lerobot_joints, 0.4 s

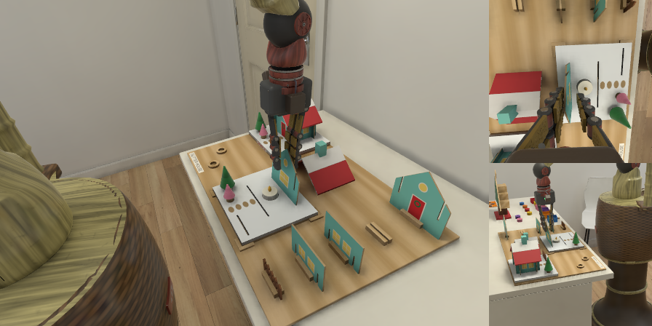R joints -24 14 32 101 1 35 100, 476 201 113, -6 -2 -100, -97 -22 6, 22. Torso joints 249. Camera 338 -312 475, 8 82 -57, 98 -17 -11
{"j1.pos": -23.9, "j2.pos": 14.2, "j3.pos": 32.3, "j4.pos": 101.4, "j5.pos": 0.8, "j6.pos": 35.1, "j7.pos": 100.4, "grip.pos": 17, "t1.pos": 249.1}

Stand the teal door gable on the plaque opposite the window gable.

{"j1.pos": -21.7, "j2.pos": 11.0, "j3.pos": 28.4, "j4.pos": 100.5, "j5.pos": 0.5, "j6.pos": 43.2, "j7.pos": 98.5, "grip.pos": 17, "t1.pos": 249.1}
